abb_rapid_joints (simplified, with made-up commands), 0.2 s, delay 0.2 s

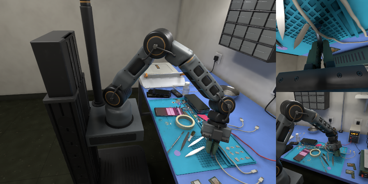R joints 29 29 105 -34 52 -68, 416 -290 43, -21 -38 -90, 88 -48 0, 10. Torso joints 357. Camera 54 -635 541, 14 85 -51, 99 -15 2
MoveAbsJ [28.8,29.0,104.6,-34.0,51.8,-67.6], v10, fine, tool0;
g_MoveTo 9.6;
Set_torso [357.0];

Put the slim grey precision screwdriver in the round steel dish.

MoveAbsJ [30.1,24.9,108.9,-37.3,45.1,-79.1], v100, fine, tool0;
g_MoveTo 0.5;
